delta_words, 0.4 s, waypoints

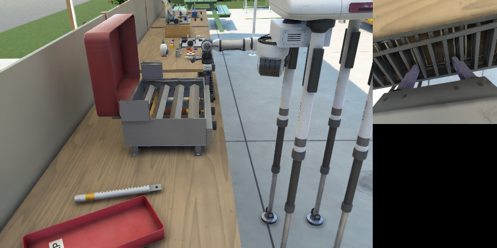R 105 643 1793, 0 100 0, 4 0 100, 83. Base. Camera 674, -1 45 89, 100 3 0

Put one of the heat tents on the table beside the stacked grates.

R up 11 near 4 ccw 1 B500500500
